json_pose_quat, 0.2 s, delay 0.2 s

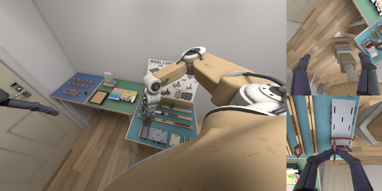R 301 -244 983, 0 7 -100, -64 76 5, 0, tips 0 -7 145, 0 8 146. L 376 162 1306, 0 0 -100, 0 -100 0, 126, tips 0 75 146, 0 -74 147. Base. Head -36 48. Camera 80 -47 1568, 54 -39 -75, -59 -81 0
{"right": {"position": [0.301, -0.244, 0.983], "rotation": [0.011, -0.342, 0.939, 0.032], "gripper": 0.000, "thumb": [0.000, -0.007, 0.145], "index": [0.000, 0.008, 0.146]}, "left": {"position": [0.376, 0.162, 1.306], "rotation": [0.000, -1.000, 0.000, 0.001], "gripper": 0.126, "thumb": [0.000, 0.075, 0.146], "index": [0.000, -0.074, 0.147]}, "base": [0.000, 0.000, 0.000], "head": [-0.627, 0.838]}

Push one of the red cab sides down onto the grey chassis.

{"right": {"position": [0.298, -0.246, 0.975], "rotation": [0.038, -0.343, 0.938, 0.042], "thumb": [0.000, 0.005, 0.140], "index": [0.000, -0.010, 0.137]}, "left": {"rotation": [0.000, -1.000, 0.000, 0.000]}, "head": [-0.626, 0.838]}
